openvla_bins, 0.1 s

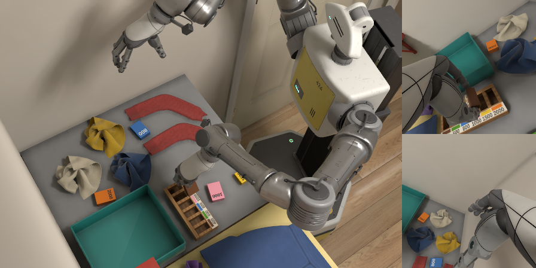R -162 -200 1312, -6 52 85, -94 26 -22, 104, tips 9 -10 133, 25 112 135, 7 113 135, -11 113 131. L -45 144 1531, -8 47 88, 81 -48 33, 22, tips 14 -23 134, 17 -74 135, 7 -48 67, -11 -46 60. Base. Camera 1504, 6 -52 -85

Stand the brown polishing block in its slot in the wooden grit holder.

128 128 128 128 128 128 255 128 128 128 128 128 128 128 128 128 128 128 128 132 137 123 138 122 132 18 128 128 128 128 128 128 128 128 128 128 128 128 128 128 128
